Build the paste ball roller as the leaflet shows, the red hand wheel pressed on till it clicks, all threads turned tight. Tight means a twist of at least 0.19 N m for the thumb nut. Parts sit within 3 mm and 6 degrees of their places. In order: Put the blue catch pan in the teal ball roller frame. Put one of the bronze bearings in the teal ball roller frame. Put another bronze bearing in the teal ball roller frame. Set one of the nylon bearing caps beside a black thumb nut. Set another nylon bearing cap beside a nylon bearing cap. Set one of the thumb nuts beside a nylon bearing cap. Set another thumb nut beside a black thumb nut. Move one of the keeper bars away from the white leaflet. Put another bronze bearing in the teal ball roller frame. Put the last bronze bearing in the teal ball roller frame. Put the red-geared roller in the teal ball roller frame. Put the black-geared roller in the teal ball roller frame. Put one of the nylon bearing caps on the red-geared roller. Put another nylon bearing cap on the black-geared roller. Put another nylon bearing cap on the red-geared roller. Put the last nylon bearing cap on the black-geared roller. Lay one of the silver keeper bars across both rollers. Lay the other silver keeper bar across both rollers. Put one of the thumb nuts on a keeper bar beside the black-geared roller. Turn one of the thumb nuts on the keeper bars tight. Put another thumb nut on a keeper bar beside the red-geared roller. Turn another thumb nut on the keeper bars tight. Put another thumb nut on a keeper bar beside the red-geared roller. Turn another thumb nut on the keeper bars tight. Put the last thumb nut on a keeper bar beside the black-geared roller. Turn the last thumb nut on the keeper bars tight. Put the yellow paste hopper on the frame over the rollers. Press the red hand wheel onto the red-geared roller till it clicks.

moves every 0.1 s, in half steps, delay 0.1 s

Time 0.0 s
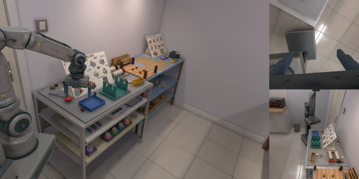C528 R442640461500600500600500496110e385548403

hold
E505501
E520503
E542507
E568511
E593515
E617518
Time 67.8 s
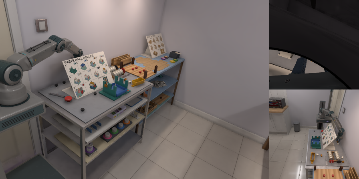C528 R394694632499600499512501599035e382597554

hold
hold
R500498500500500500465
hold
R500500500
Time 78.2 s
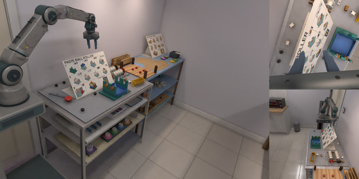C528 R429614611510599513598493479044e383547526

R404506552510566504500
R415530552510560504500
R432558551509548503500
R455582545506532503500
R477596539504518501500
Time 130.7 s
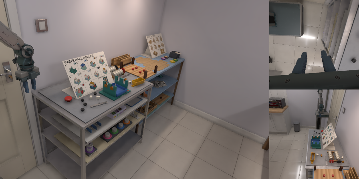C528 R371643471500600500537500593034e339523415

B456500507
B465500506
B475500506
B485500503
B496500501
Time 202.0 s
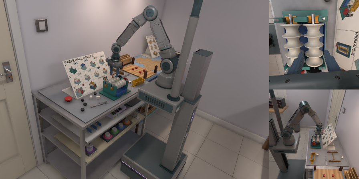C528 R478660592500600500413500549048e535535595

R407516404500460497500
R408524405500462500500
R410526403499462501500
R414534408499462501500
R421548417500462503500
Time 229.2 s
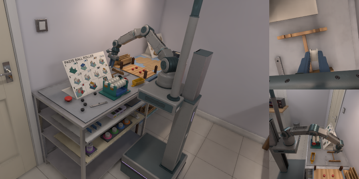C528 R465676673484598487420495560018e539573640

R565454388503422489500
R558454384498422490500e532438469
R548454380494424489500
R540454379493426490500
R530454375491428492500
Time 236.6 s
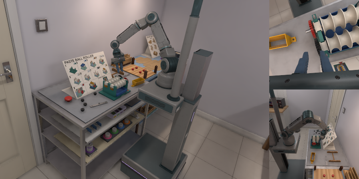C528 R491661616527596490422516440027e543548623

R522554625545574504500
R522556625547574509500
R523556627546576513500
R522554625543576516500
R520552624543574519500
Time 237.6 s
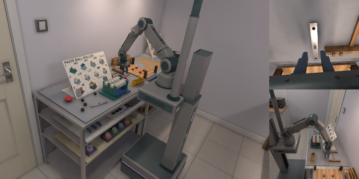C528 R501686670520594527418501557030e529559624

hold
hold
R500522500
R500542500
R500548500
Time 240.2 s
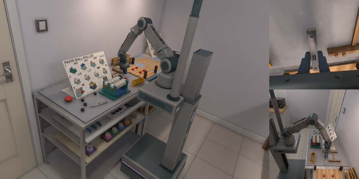C528 R501685664521595524427499568017e529558622

R488438379493574507500
R489436374493576504500
R489436374493578502500
R489436374494578500500
R488436373496578496500
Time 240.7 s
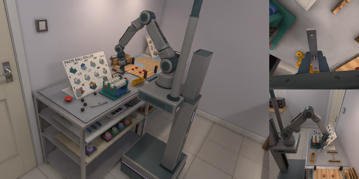C528 R498669634525597504485500599017e532544609

R489436374496576493500
R488444384495572490500
R492456398495564490500
R494488431497550489500
R498518462497536492500
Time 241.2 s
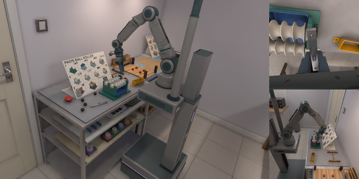C528 R495656605527595485546501589017e535535594

R498530487497522494500
R500522497499510499500
R500510500500504500500
R500506500
hold
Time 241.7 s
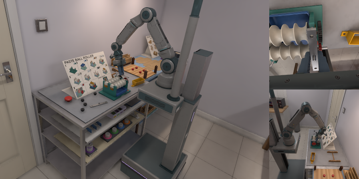C528 R495661602528594480558500582017e531538595

hold
hold
R501502501
R501506501
R501508501
R500510500
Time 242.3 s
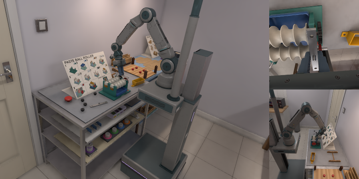C528 R495662602528594480558500582017e530538595

R500512500
R500512500
R500510500
R500510500
R500510500
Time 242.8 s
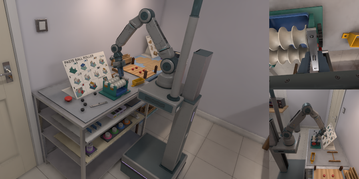C528 R495665602528594480558500582017e529540596

R500510500
R500508500
hold
hold
hold
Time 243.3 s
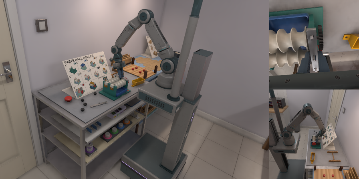C528 R495667602528594480558500582017e527541597

R500498500501498501510
hold
R501500499500500500500
hold
R501490501
R501466501
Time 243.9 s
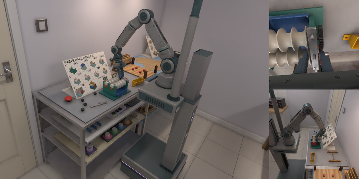C528 R495667602528594481557500582027e528541597

R493450487499492504500
R478448460497474511500
R463464429496460516500
R452492402496452518500
R445514390496452518507
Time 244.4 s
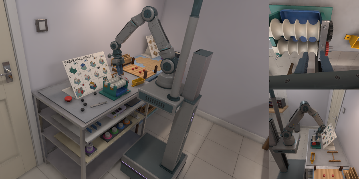C528 R491657594524596483544505590027e533535591

R440524386498452517500
R440524386499452518500
R442524384499452518500
R443522386500452517500
R442524384502450516500
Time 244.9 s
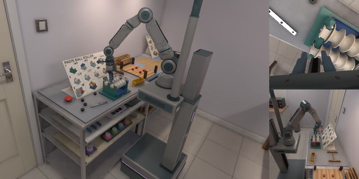C528 R476663565515598490500510600034e524538581

R443532391502450516500
R449546400503450514500
R458560422505454513500
R472574446505458513500
R484578471505466510500
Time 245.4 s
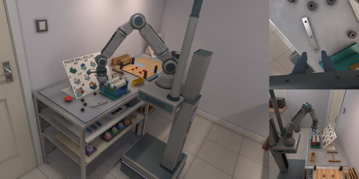C528 R462673539505600498456505590034e511548567

R493570490502476507500
R497550500502484504500
R500524503
R501506501
hold
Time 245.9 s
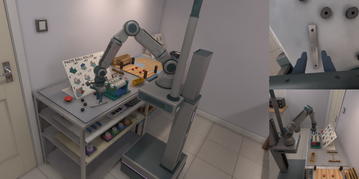C528 R460688535500600500439500579034e504557561

hold
R500520500
R500540500
R499546499
R499534499
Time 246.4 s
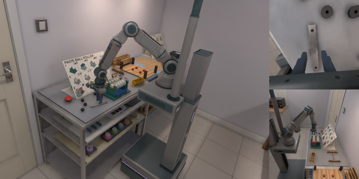C528 R460692535500600500439500579034e502560561

R500518500
R500506500
hold
R501500501500500500466
hold
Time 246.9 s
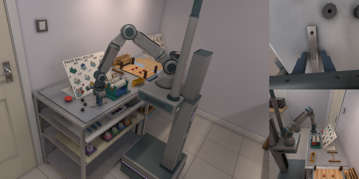C528 R460697535500600500439500579034e500563559

hold
hold
R500496500
R500484500
R500470500
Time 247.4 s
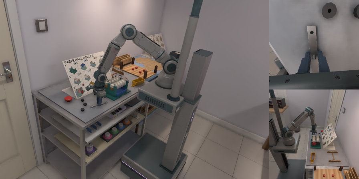C528 R460696535500600500439500579017e500563560

R500464500
R500464500
R501476501
hold
hold
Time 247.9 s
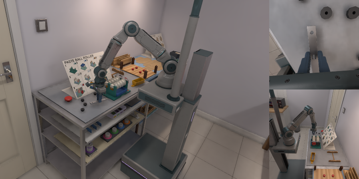C528 R460689535500600500439500579017e503558561

hold
R501478501500514500500
R503452508500532500500e524466509
R512426531500554500500
R521414559500568500500
R532416583500576500500
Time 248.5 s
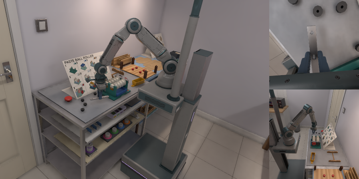C528 R461681538500600500457500590017e508552563

R537424595500576500500
R538432602499576499500
R537434601499574499500
R534446587501566499500
R527462570501556499500
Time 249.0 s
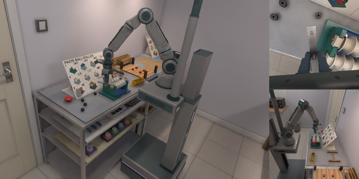C528 R470661561500600499524501597017e526535571

R517496543501544499500
R506524522500532500500
R502530507500518500500
R500518500500508500500
R501508499
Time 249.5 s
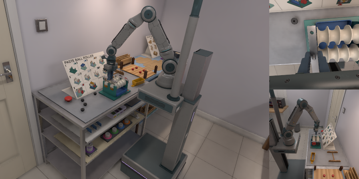C528 R474661572500600500557500582017e529533572

R500506500
hold
R500500500
hold
hold
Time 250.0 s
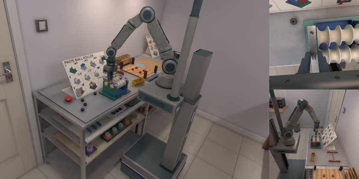C528 R474662572500600500557500582017e528534572

hold
R500502500
R500508500
R499510501
R501510501
R501510501
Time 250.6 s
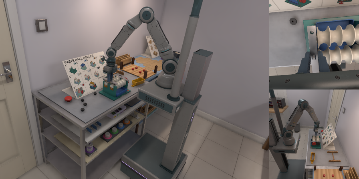C528 R474664572500600500557500582017e527535572

R500512500
R500512500
R500512500
R501510501
R500510500
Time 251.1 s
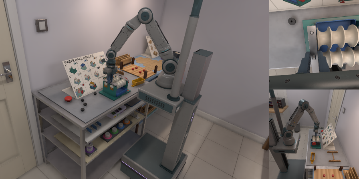C528 R474667572500600500557500582017e525536572

R500510500
hold
hold
R500502500500502500510
hold
